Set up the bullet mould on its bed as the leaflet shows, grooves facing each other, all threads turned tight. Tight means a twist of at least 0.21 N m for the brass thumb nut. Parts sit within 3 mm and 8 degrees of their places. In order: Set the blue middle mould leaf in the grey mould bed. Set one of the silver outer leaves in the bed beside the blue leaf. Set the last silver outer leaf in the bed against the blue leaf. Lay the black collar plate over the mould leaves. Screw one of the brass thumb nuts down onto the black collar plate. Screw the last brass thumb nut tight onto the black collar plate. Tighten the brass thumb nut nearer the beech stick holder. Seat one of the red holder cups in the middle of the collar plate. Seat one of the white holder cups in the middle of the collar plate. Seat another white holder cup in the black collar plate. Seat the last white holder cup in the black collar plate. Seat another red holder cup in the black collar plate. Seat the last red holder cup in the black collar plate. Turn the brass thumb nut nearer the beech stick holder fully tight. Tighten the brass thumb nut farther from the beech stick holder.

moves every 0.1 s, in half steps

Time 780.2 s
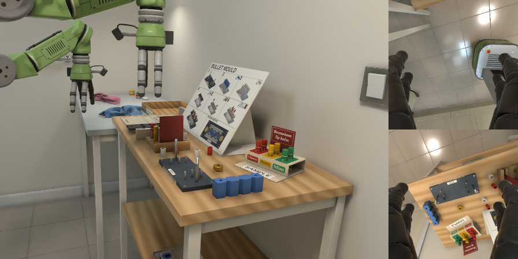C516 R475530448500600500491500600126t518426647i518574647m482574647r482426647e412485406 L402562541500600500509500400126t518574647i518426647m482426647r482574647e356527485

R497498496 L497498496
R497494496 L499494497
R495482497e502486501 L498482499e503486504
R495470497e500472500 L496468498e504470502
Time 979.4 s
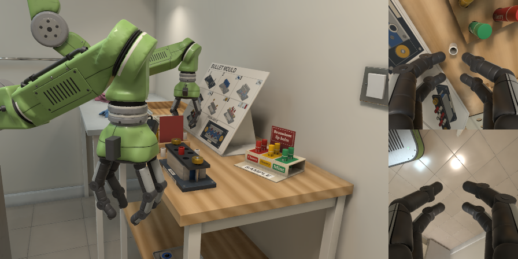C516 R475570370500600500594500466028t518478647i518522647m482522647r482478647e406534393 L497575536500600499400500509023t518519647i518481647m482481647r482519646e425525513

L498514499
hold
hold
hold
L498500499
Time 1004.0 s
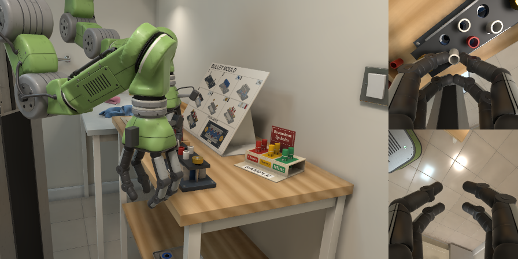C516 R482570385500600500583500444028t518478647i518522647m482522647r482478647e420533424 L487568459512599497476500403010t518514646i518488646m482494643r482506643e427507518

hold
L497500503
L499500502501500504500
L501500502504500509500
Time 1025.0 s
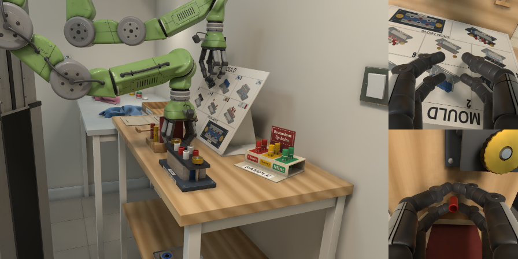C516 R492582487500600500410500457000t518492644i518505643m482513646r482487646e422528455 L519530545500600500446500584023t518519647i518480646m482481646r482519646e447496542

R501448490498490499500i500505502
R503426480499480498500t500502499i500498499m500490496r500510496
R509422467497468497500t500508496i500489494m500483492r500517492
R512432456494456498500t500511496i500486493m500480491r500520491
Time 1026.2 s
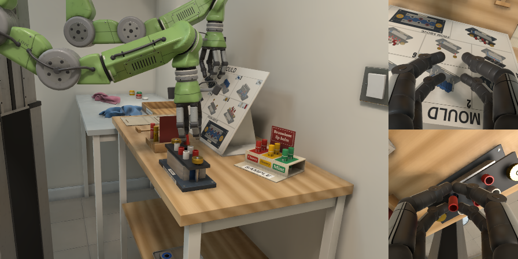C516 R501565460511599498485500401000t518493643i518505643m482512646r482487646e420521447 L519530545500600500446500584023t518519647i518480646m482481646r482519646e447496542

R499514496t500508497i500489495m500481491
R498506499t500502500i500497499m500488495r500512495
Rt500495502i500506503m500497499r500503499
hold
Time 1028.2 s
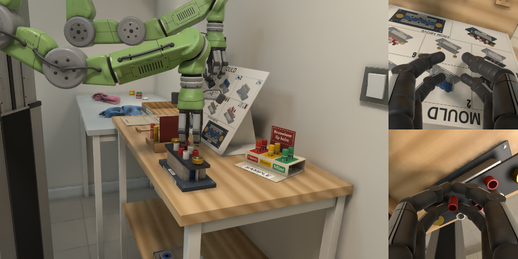C516 R501568459503600500486500401000t518492644i518506643m482512645r482486646e424520447 L519531545500600500446500584023t518519647i518480646m482481646r482519646e447496541

hold
Rt500502499i500497499m500491497r500510496
R499500498t500509496i500488495m500484494r500517493
Rt500511495i500485493m500482492r500520491
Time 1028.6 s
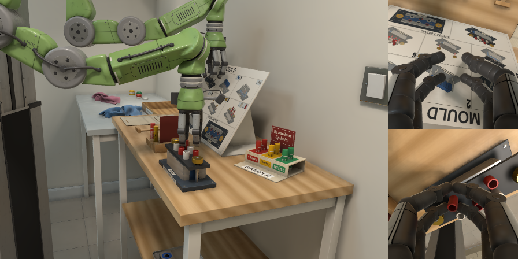C516 R501568459503600500486500401000t518493644i518505643m482511645r482486646e424520447 L519530545500600500446500584023t518519647i518480646m482481646r482519646e447496542

Rt500508497i500489495
Rt500502500i500496499m500489496r500513495
Rt500495502i500506503m500498500r500504499
Ri500506502
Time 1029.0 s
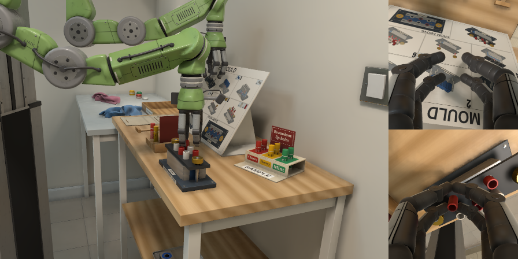C516 R501568459503600500486500401000t518491645i518507644m482512646r482486646e424520447 L519530545500600500446500584023t518519647i518480646m482481646r482519646e447496541

R498498499503500497500
R498496499503500495500t500504498i500495497m500490496r500512495
R497496497503498495500t500510496i500486494m500483492r500519492
R497494497503498495500t500510495i500486493m500482491r500520491
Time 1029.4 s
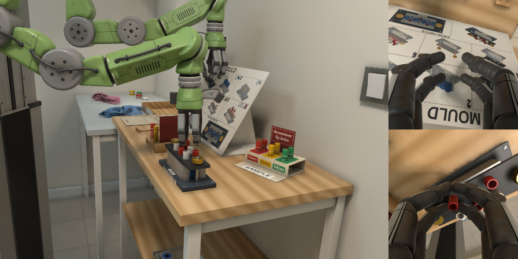C516 R501568459506600502487503401000t518493644i518505643m482507644r482492644e423521446 L519530545500600500446500584023t518519647i518480646m482481646r482519646e447496541

R496494499504500493500t500507497i500490496m500482492r500518492
R494494500t500505498i500494498m500492497r500508497
R494496498502500494500t500506498i500492497m500491496r500509496
Rt500496502i500505503m500504502r500496502
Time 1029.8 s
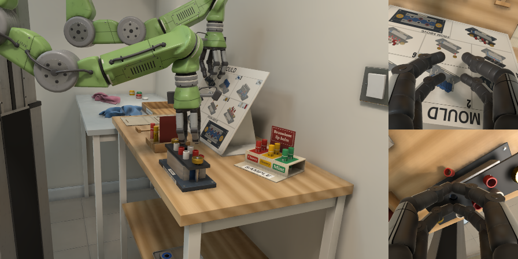C516 R500567459510599503487505401000t518493644i518505643m482506643r482494644e420522446 L519530545500600500446500584023t518519647i518480646m482481646r482519646e447496542

Rt500500501i500498501m500498500r500503500
R498498499t500496502i500506503m500506503r500495503
Rt500501500i500499500m500499500r500502500
Rt500498501i500505502m500504502r500496502
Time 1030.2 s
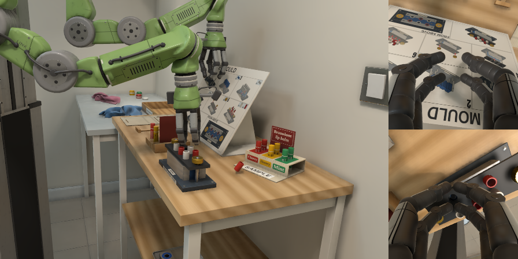C516 R500567459510599504487505401001t518491646i518508645m482508645r482492646e419522446 L519530545500600500446500584023t518519647i518480646m482481646r482519646e447496541

Ri500503501
Rr500497501
hold
R498500501
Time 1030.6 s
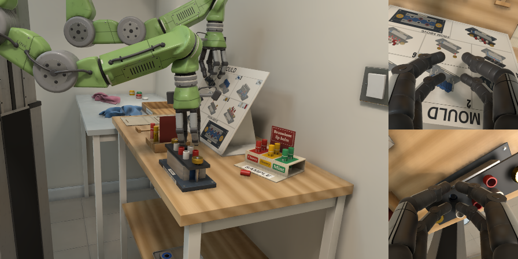C516 R500567459510599504487505401005t518489646i518511646m482511647r482489647e419522446 L519530545500600500446500584023t518519647i518480646m482481646r482519646e447496542

hold
hold
R496496499t500499500i500501500r500499500e506512500
R499482498501500498500t500493500i500507500m500506500r500494500
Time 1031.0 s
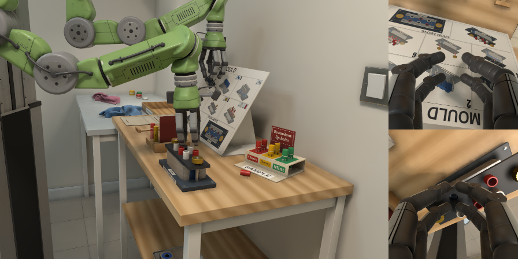C516 R500567459510599504487505401006t518489646i518511647m482511647r482489647e420523446 L519531545500600500446500584023t518519647i518480646m482481646r482519646e447496542

R503470497t500492500i500508500m500508500r500492500
R514468495498504491500t500494500
R526478495496506484500m500504500
R541494493496508478500r500499500
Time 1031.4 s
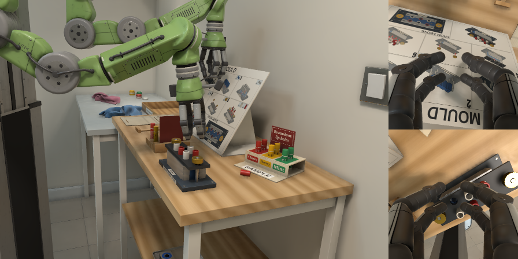C516 R505561458519598502484505401020t518482646i518518647m482518647r482482647e421523446 L519530545500600500446500584023t518519647i518480646m482481646r482519646e447496542

R555506490493510471500
R561516488490512466500
R564522486489514464500
R564522486490514462500
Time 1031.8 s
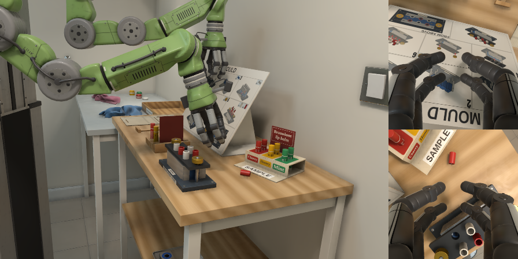C516 R519565455541591492476502403021t518482646i518519647m482519647r482481647e421527447 L519530545500600500446500584023t518519647i518480646m482481646r482519646e447496541

R563524488489512464500
R563526488489512464500
R561526489489512466500
R550528491489510472500
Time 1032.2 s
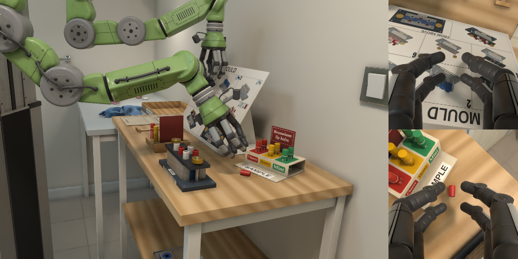C516 R534570453560578480468501405021t518482646i518519647m482519647r482482647e421531448 L519530545500600500446500584023t518519647i518480646m482481646r482519646e447496541

R539528494490508477500
R524528496494504484500
R511524499498502491500
R502514499499500496500
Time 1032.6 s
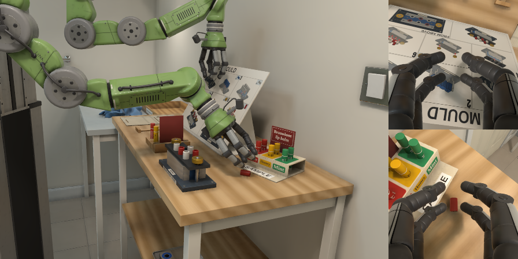C516 R539576452566571475464500407021t518482646i518519647m482519647r482482647e422532449 L519530545500600500446500584023t518519647i518480646m482481646r482519646e447496542

R498504499
hold
hold
R498510499500502500500
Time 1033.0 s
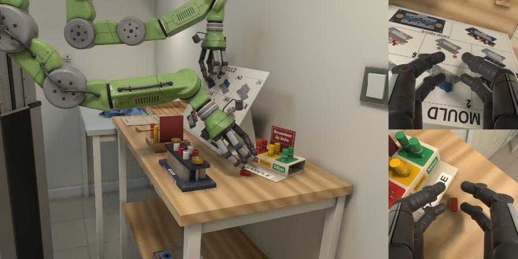C516 R539576452566571475465500406021t518482646i518519647m482519647r482482647e422532449 L519530545500600500446500584023t518519647i518480646m482481646r482519646e447496542

R499520498500504500500
R499522498
R498520499t500502500i500497500m500497500r500503500
R496516499t500504500i500495500m500495500r500505500
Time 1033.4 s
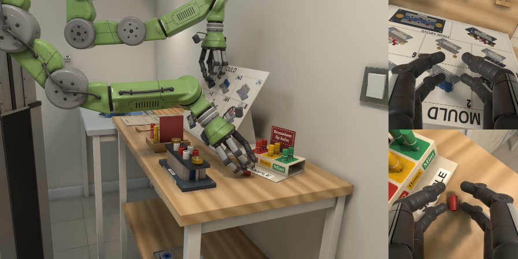C516 R539581452566571474463500407020t518482646i518518647m482518647r482482647e423533449 L519531545500600500446500584023t518519647i518480646m482481646r482519646e447496541

R496512499t500504500m500495500r500505500
Rt500504500i500495500m500495500r500505500
R498502499t501500500i500499500m500499500r500501500
Rt500503499i500495498m500494498r500506498
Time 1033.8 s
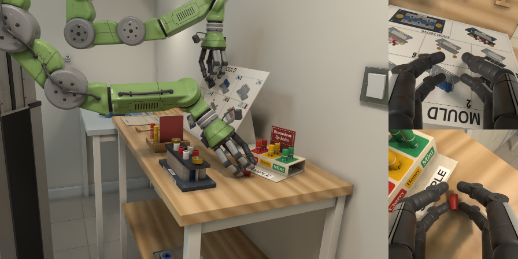C516 R539582452566571474463500407011t519486646i518513647m482515647r482486647e423533449 L519530545500600500446500584023t518519647i518480646m482481646r482519646e447496541

Rt500506497i500491496m500488495r500511495
Rt500509496i500487494m500484493r500515493
hold
Rt500503499
Rt500496502i500504502m500495499r500504499
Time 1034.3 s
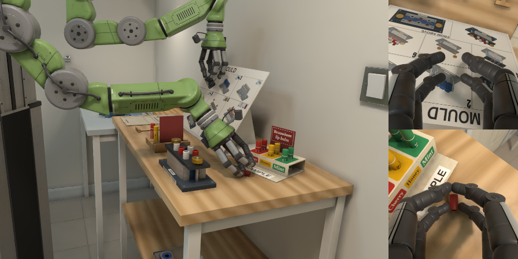C516 R539582452566571474463500407000t519492644i518505643m482514646r482487646e423533449 L519530545500600500446500584023t518519647i518480646m482481646r482519646e447496541

R498500499i500505502m500496499r500503499
R498498499i500505502
R499486498501500502500t500502499i500498499m500490496r500509496
R497474497503502505500t500506497i500491496m500485494r500515494
